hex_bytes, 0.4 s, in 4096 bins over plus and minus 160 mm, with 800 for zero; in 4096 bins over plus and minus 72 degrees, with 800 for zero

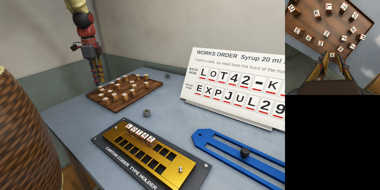R -247 296 716, 0 100 0, -11 0 -99, 30. Base. Camera 370, -4 49 87, 100 9 0

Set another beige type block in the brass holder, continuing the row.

7FD80282A800800800C54800800800
